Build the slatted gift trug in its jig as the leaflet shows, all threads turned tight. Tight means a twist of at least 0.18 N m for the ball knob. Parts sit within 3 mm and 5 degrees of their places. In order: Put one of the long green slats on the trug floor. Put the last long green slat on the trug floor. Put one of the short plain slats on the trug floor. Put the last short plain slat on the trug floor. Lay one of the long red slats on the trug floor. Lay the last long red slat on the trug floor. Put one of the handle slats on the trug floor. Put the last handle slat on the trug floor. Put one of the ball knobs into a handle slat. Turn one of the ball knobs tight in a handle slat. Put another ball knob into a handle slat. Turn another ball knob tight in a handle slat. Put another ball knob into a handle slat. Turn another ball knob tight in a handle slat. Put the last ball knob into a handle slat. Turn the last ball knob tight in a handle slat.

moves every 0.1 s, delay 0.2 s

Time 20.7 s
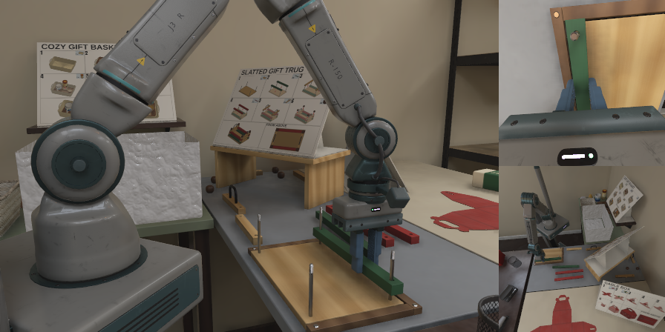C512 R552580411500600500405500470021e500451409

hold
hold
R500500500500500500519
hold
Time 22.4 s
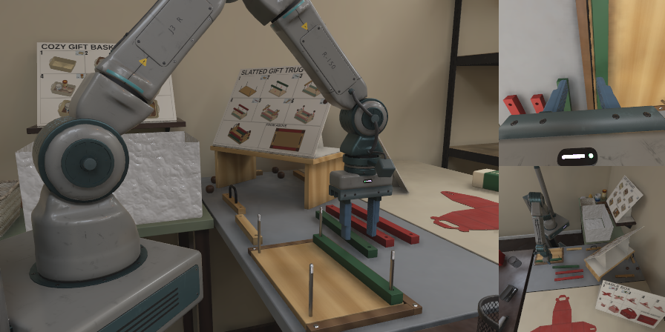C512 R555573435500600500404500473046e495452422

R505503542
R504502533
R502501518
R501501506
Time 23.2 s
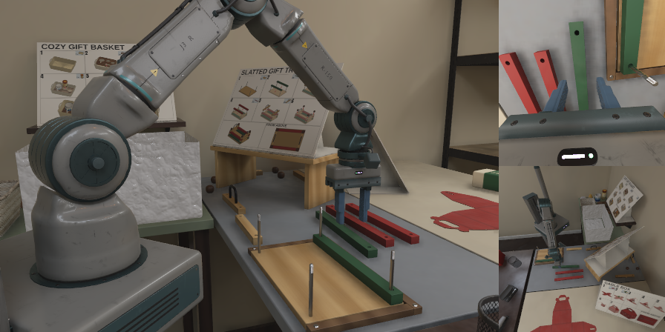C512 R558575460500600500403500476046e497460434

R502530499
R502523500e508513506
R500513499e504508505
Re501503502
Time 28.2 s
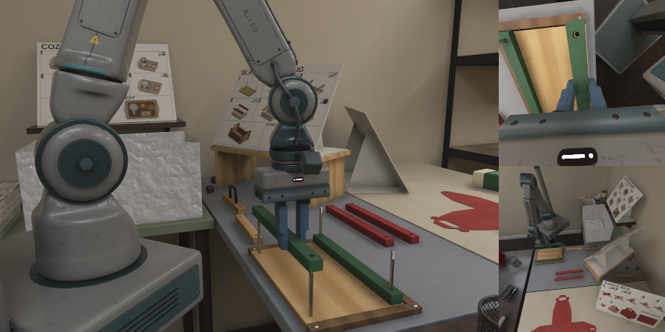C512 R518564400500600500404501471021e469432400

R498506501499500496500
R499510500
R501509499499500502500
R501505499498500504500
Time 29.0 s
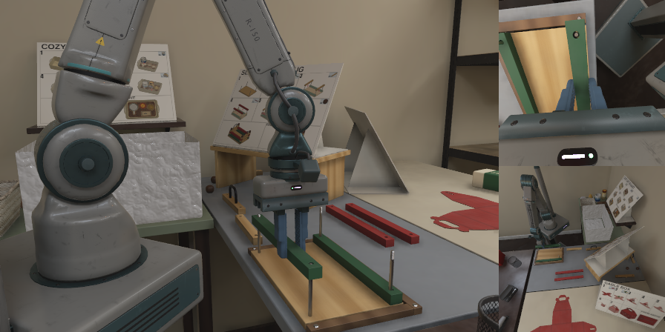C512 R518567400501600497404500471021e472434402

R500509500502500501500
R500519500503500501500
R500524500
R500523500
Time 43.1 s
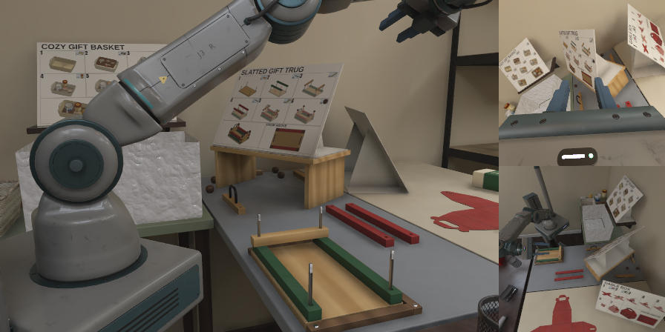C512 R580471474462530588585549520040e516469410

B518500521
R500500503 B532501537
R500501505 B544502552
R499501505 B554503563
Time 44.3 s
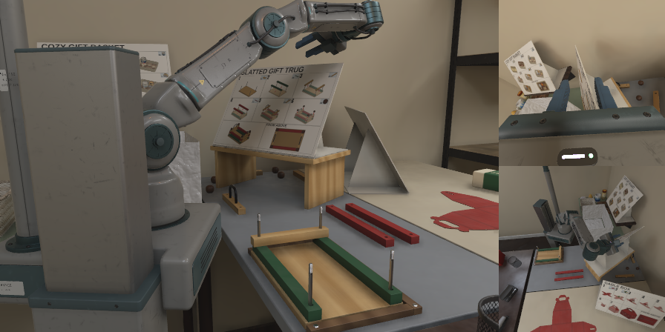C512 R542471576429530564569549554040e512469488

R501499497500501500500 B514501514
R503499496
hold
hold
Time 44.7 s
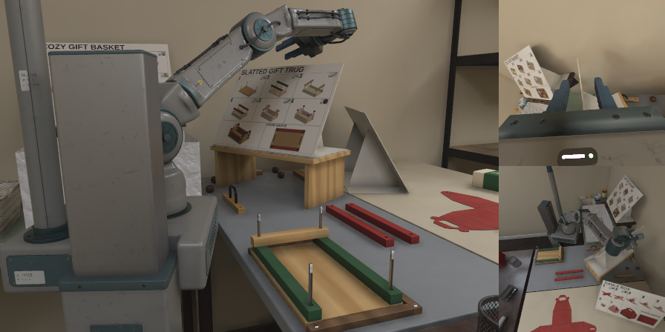C512 R530471593425530559565549558040e505469506

hold
hold
hold
hold
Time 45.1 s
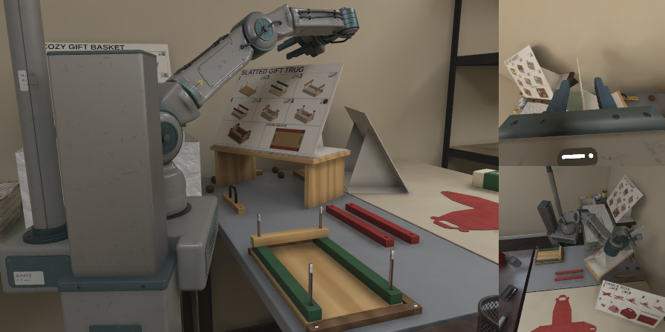C512 R532471591425530559565549558040e506469505

hold
R499511492495496496500 B500500500
R498523484490493492500
R498528480488491490500
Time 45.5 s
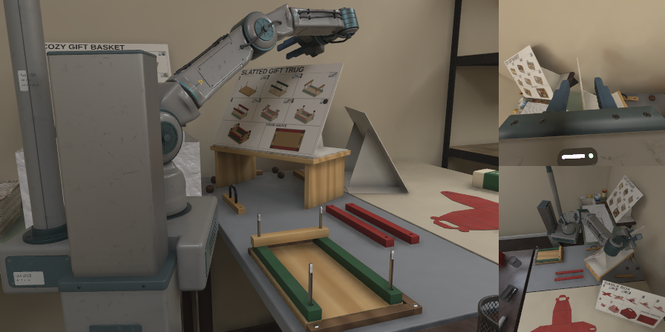C512 R531471591425530559565549558040e506469505

R497526480488491489500e503503502
R498525481489491489500e503501500
R500522483491492491500e501499497
R500514490494495495500
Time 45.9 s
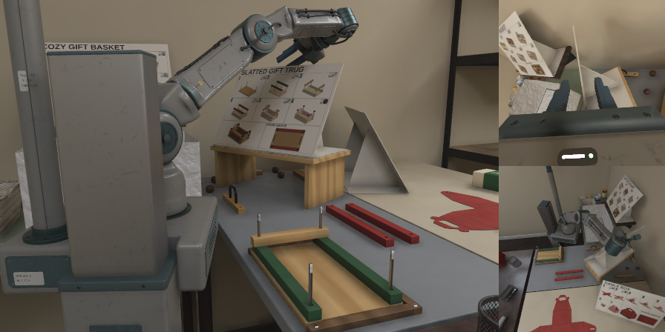C512 R530482584424550542565549558040e506470506

R499505496
R499501499499500499500
R499500500500500499460
hold
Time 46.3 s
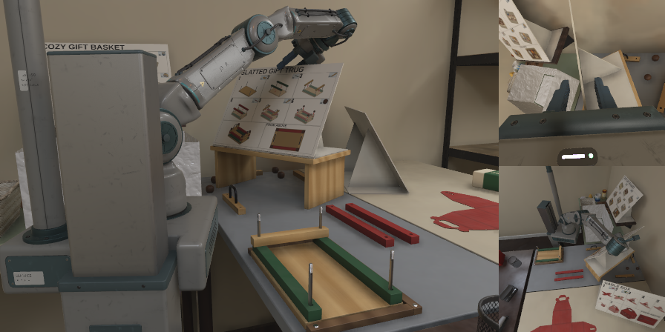C512 R530487580426557534565549558040e507470506

hold
hold
hold
hold
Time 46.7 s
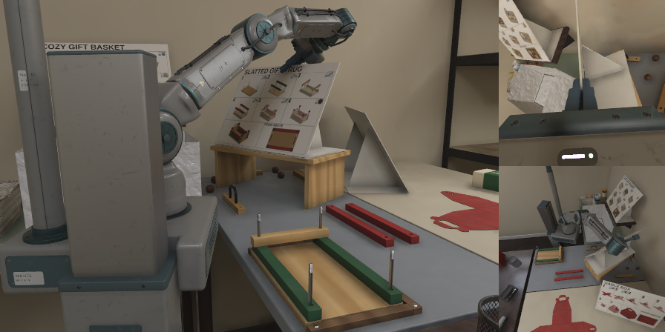C512 R530487580426557534565549558003e506470506

R502487497500505499500
R505476492500510499500
R507475479500512500500
R510485466500512501500
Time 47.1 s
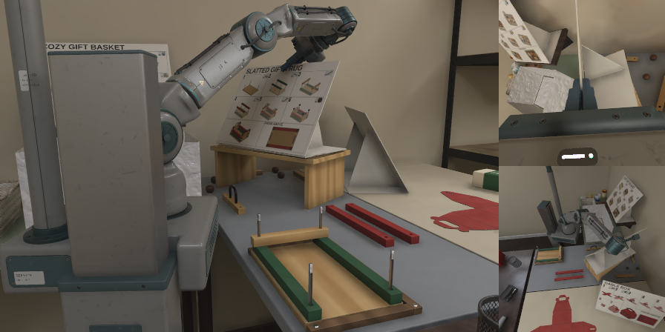C512 R531484580428558538568549555003e506469505

R514493457499512500500
R515496451499512500500
R514497449499513500500
R515498449499513501500
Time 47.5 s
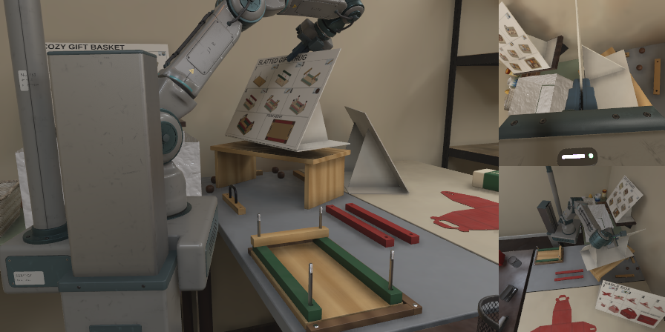C512 R535479565436558550577548543003e498453494

R516498449499513500500
R517499449499513500500
R517499449499514500500
R519498449500514501500
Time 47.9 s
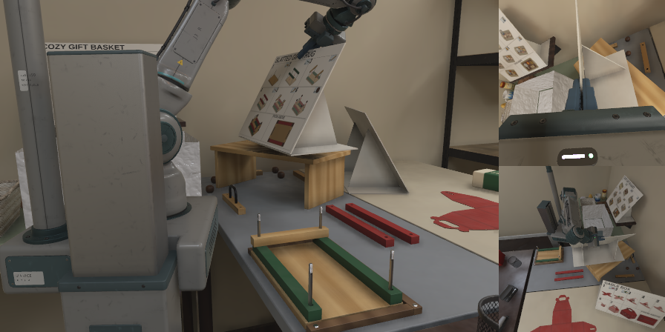C512 R541479545447558562583548527003e491443481

R520498450500514501500
R522499451500514501500
R522499451499514500500
R523500451499515500500
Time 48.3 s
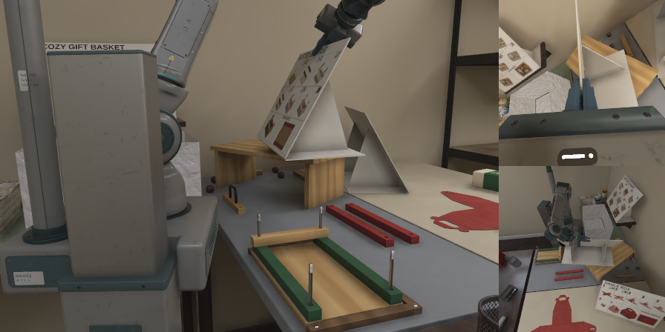C512 R549478524460558571587549509003e486438471

R525499451500515500500
R526500452500515501500
R528500453500516501500
R531501455500517501500
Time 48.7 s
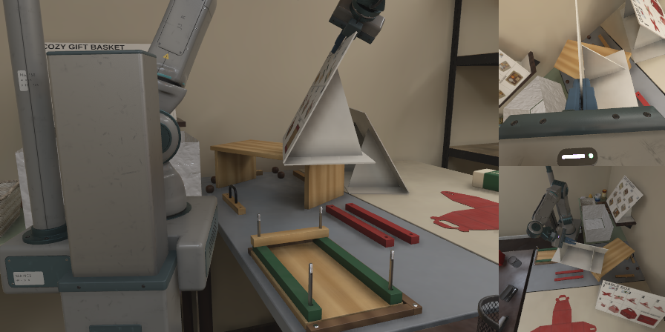C512 R559478503476558578587548491003e485436465

R534501458500518500500
R537502463500519500500
R539503470500520500500
R541504477500520500500
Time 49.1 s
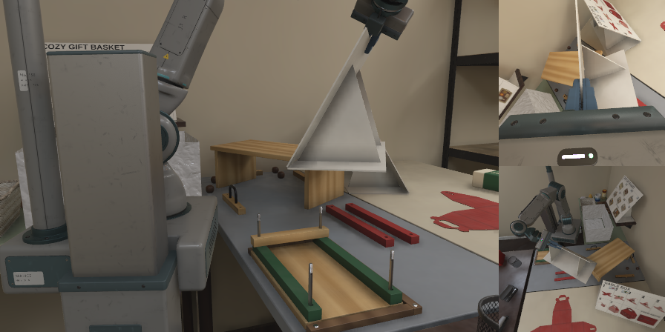C512 R572479485496558581582548469003e489437460

R542504485500520500500
R544506491500519501500
R545506498500519501500
R547508503500519500500e517512512
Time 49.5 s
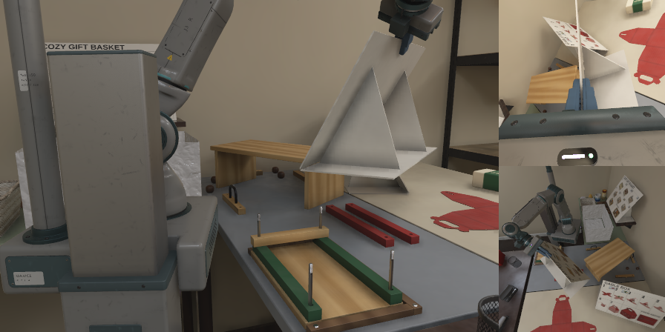C512 R589481476520558579570548447003e495439459

R549511509500519500500
R550516513500517500500
R549520518500514500500
R546522521501511500500
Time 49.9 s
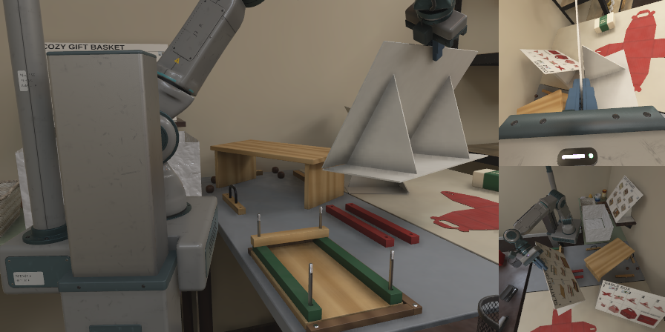C512 R609485477540558571553548430003e502444463

R542524526501507501500
R539526527500505501500
R537528529500503500500
R536529530
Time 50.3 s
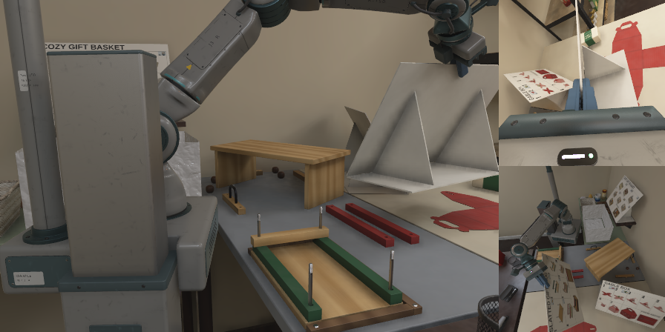C512 R628494485550558564542549424003e513454468

R534531530501501500500
R532533528
R525537523501501500500
R516538516
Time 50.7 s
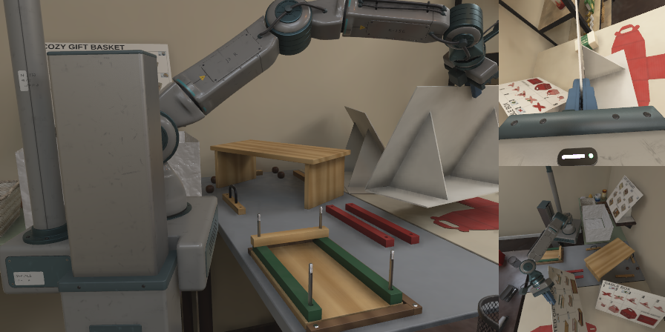C512 R644507496552558563540549422003e525468471

R507534509
R501525504e505511506
R499513501e502506505
Re500502502
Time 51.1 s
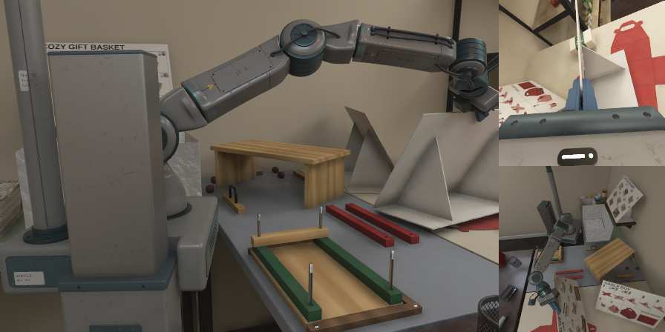C512 R650522502553558562539549422003e532479473

hold
R499500501499500501500
hold
hold
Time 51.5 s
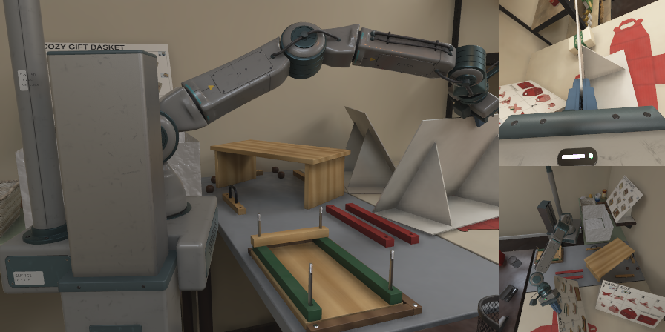C512 R650524502553557563539549422003e532481474

R499501500500500500532
hold
hold
hold
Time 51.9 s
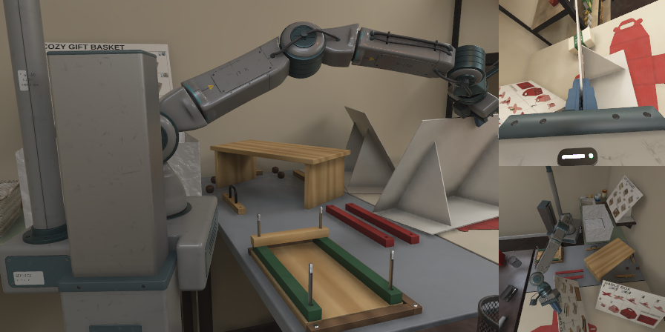C512 R650524502553557563539549422003e532480474

hold
hold
R501499499
R506491497502503496500
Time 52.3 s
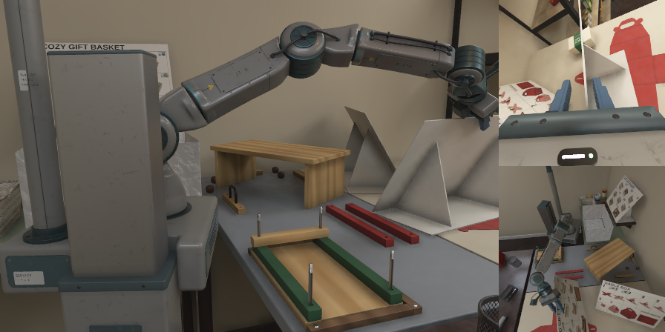C512 R650524502553557563539549422035e532480474

R512483495504505491500
R514477495506507489500
R512477496505506489500
R497478505500501491500
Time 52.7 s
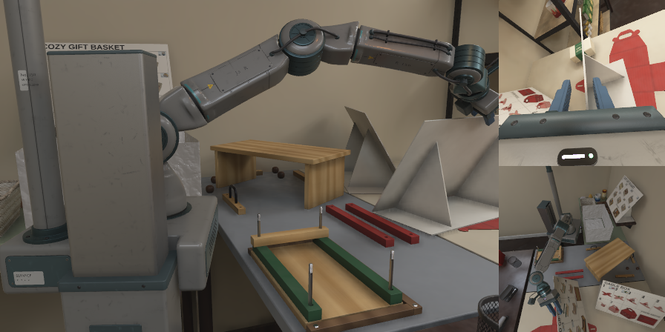C512 R653520501560551562539549422035e531479474

R479482515493496493500
R464487526489491495500
R457495531487489497500
R455506533488489498500
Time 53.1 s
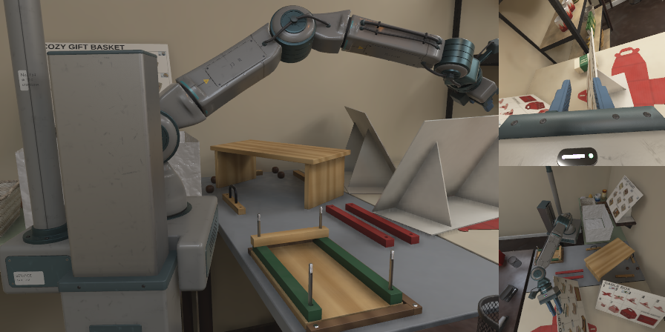C512 R650511504565545561545541421035e526472475

R454514534489489499500e472480520
R454519534489488499500e474485519
R455521534490488500500e476487517
R455522534490489500500
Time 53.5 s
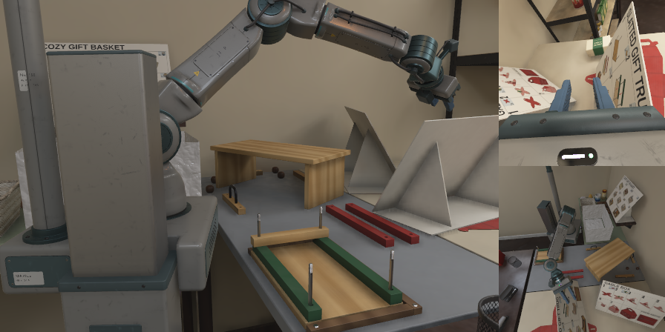C512 R631515518557553563559527424035e514461483

R455522533490489500500
R455522534490489500500
R455522533490489500500
R456522534490489500500
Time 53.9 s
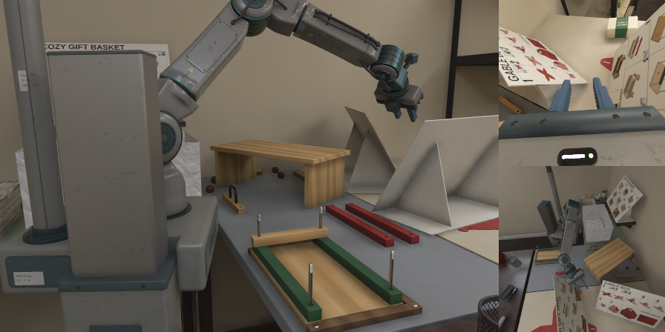C512 R612524532547562563571516431035e504456490

R456522534490489500500
R457521536491489500500
R458520537491489499500
R461520539490488499500
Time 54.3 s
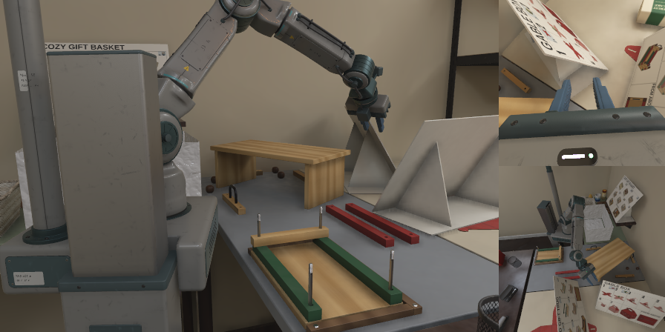C512 R594533547538570560581506441035e496453496

R464520542490488499500
R468520546490486500500
R471521548489485501500
R474523548487483503500
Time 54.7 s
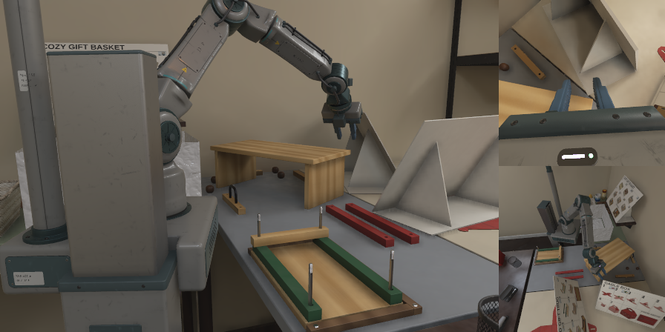C512 R579541564529578556590498456035e489454503

R476525548486481504500e502539536
R478527546486481505500e507545534
R479528543487481505500e511548529
R480528539488482504500
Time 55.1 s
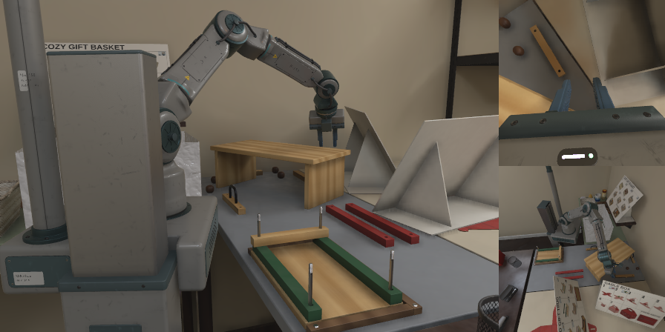C512 R568551583512588545598496480035e488466517

R481527536490483503500
R481528533491485501500
R481530530493485500500
R482530526495486499500
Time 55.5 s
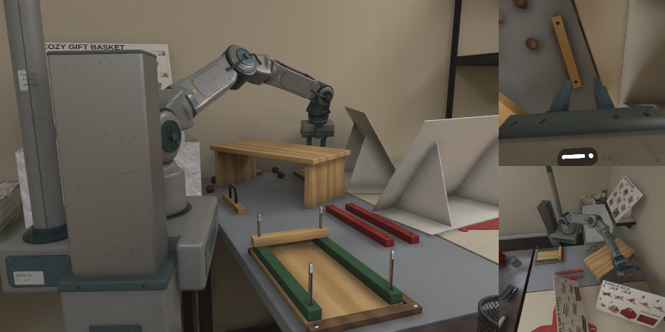C512 R560562599498595531600501506035e493486527

R485526520497489498500
R491515511498494499500
R496505504
hold
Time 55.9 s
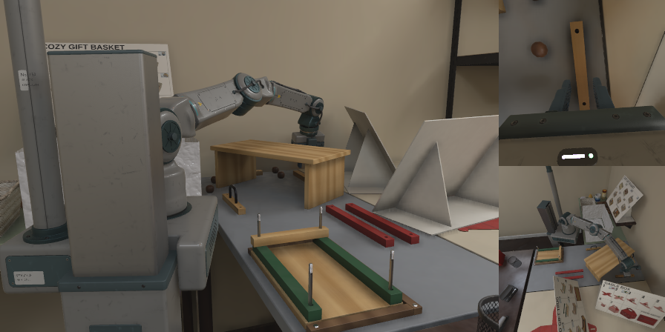C512 R554574609495597523597500523035e497505532

R500499500501500500500
hold
hold
R502511500499500500500
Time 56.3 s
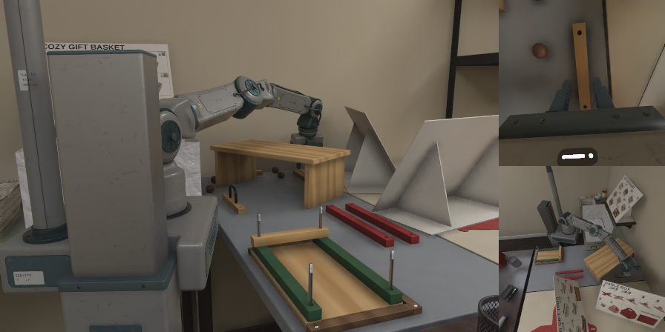C512 R553574609495597523597500524035e498507532

R502522501
R501527501
R500522502
R500513500
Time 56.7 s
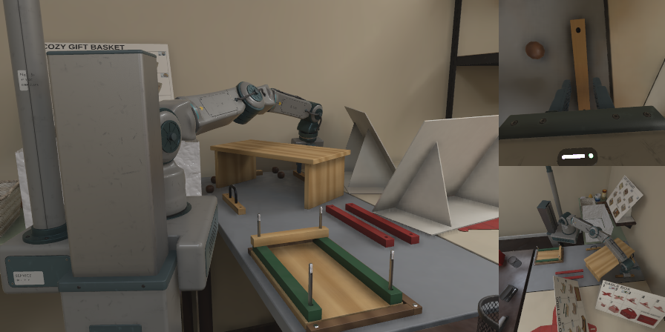C512 R554580610494597522597500524035e499511532

R500505500
hold
R499499500500500500465
R500500500
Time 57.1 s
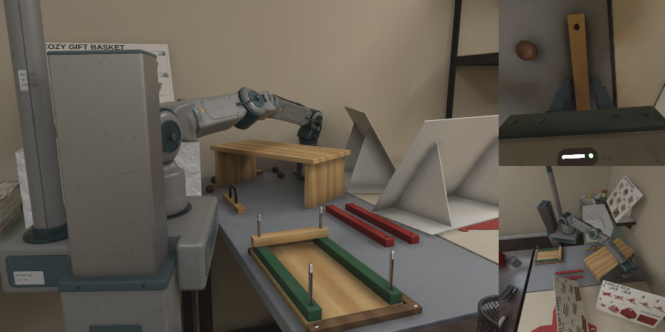C512 R554585610495597522597500524035e500515532

hold
hold
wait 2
R505484496498504499500
R509467492497507498500
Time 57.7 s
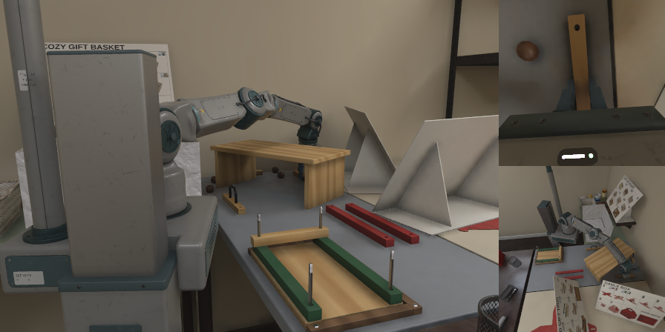C512 R554585610495597522597500524021e500515532

R512452489496509497500
R513448486496510496500
R514445485495512496500
R512445482495513497500
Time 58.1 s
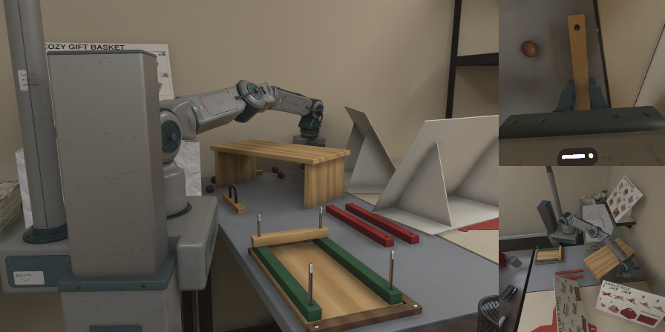C512 R557573607498598519599499516021e499509531

R509451478495514497500
R505458474496514498500
R499470473497514499500
R495481473499513499500e470464500
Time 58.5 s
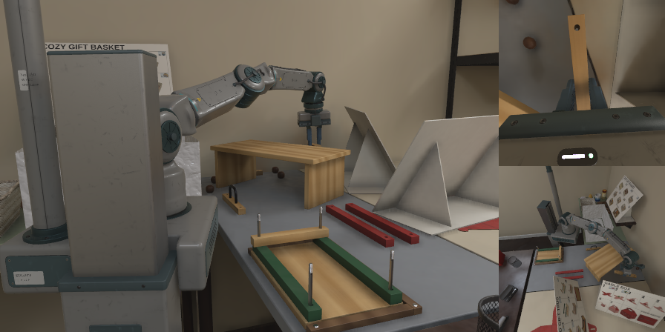C512 R562552600506599512600494498021e498497529

R493490471501513499500e465464499
R491492469502514499500
R491493464503515498500
R490495461503517498500
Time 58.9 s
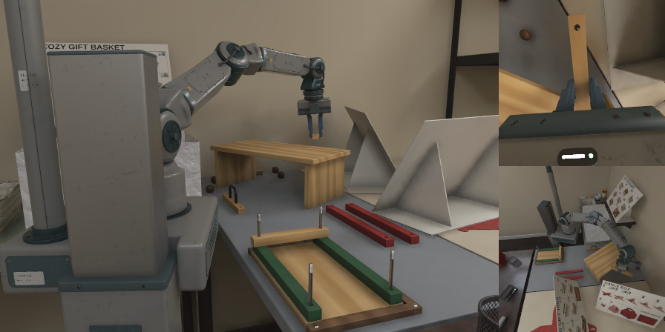C512 R560543588509599509597493479021e486482528

R488497456503519498500
R487497452503520498500
R486497448504521498500
R485497445504523497500
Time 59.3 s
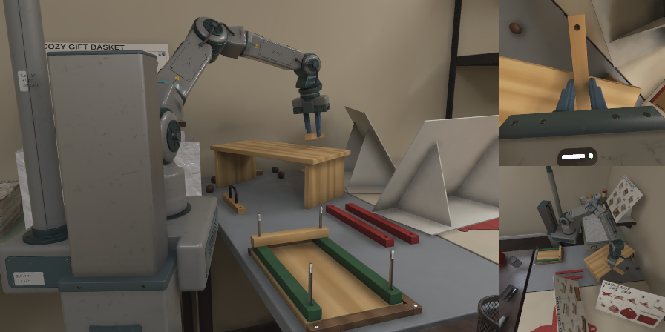C512 R556541573514598511589492456021e473467524

R485498444504524496500
R486499443503524496500
R486500443503524496500
R487500443503524496500e472486485
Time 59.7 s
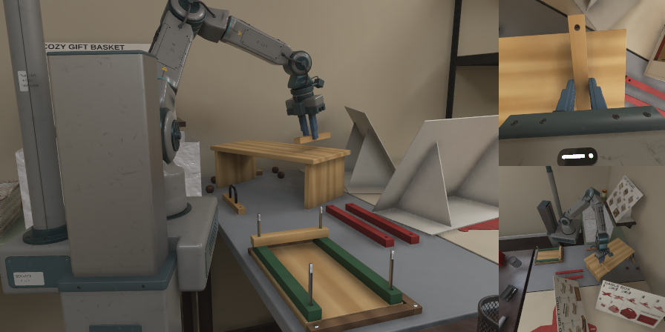C512 R550540551521597511570493429021e459454515

R486502443503524496500e470494493
R487504443502524496500e468506506
R487512446501524496500e472513513
R487520451501523498500e481518519
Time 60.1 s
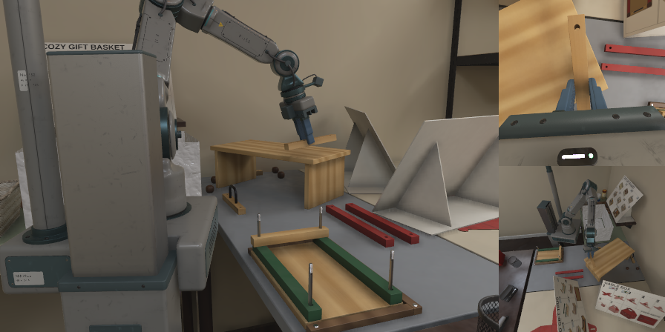C512 R543541527530595507542494409021e448447509

R487534461502521500500e495521523
R487546471502518503500e509519522
R486553479502516505500
R486554483502515505500
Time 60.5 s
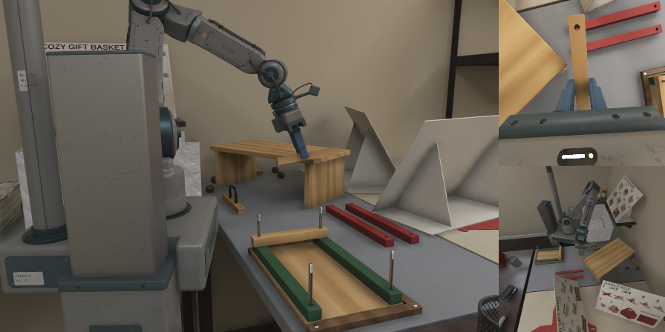C512 R537549507534594500510496401021e440453515

R487553485502514505500
R487550487502513505500
R490541490502510504500
R492529493502507503500e519515511
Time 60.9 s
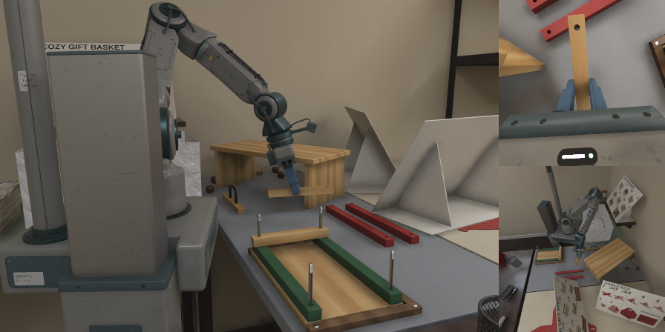C512 R532572499526596495488498401021e451460522

R496515496501504501500e509510507
R498505498
hold
hold
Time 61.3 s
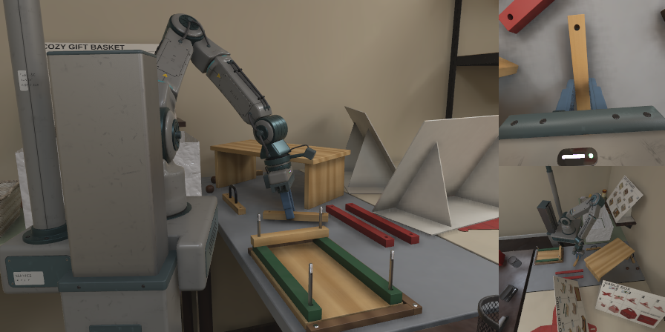C512 R528585496522597495477500403021e459466526

hold
hold
R500501500
R500503500
hold
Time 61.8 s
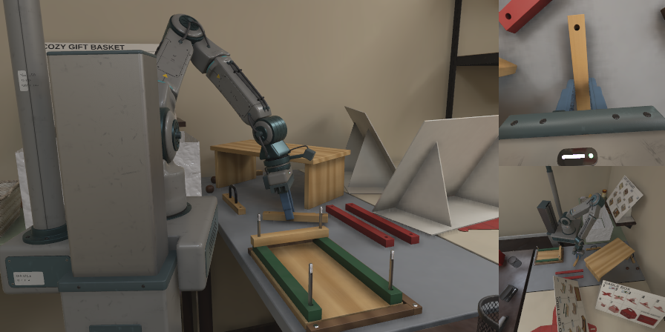C512 R528585496522597495477500403021e459466526

hold
hold
R501500500500500500518
hold
hold
